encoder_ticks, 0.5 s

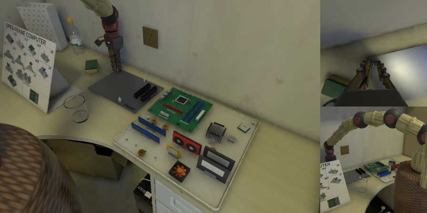R joints -6 68 15 44 0 53 36, 820 81 809, -1 0 -100, -51 -86 1, 21. Torso joints 313. Base. Camera -2 -407 1379, 70 21 -68, 29 -96 0
1982,2826,2221,2544,2048,2650,2462,21,313,0,0,2048

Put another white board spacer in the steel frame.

1989,2758,2239,2596,2053,2648,2441,20,313,0,0,2048
